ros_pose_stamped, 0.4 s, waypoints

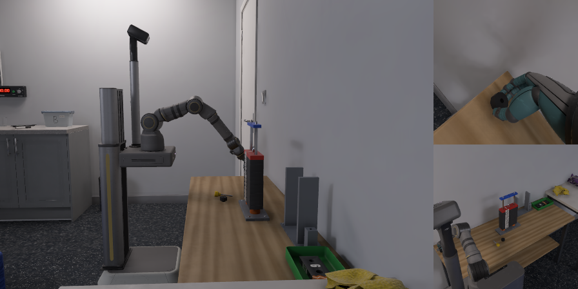R 623 35 19, 0 0 -100, 99 14 0, 24, tips 13 20 104, 20 58 105, 4 56 105. Base. Camera 323 -1873 438, 5 99 -13, 100 -5 0
pose: {position: {x: 0.6226, y: 0.0346, z: 0.0192}, orientation: {x: -0.655, y: -0.756, z: 0.000, w: 0.000}}
gripper: {position: 0.0245}
thumb: {thumb_x: 0.0127, thumb_y: 0.0201, thumb_z: 0.1043}
index: {index_x: 0.0196, index_y: 0.0584, index_z: 0.1054}
middle: {middle_x: 0.0044, middle_y: 0.0560, middle_z: 0.1047}
base: {forward: 0.0000, left: 0.0000, turn_left: 0.000}

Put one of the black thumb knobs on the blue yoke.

pose: {position: {x: 0.6138, y: 0.0323, z: 0.0625}, orientation: {x: -0.652, y: -0.758, z: 0.001, w: 0.000}}
gripper: {position: 0.0095}
thumb: {thumb_x: 0.0153, thumb_y: 0.0408, thumb_z: 0.0982}
index: {index_x: 0.0181, index_y: 0.0458, index_z: 0.1023}
middle: {middle_x: 0.0044, middle_y: 0.0472, middle_z: 0.1015}
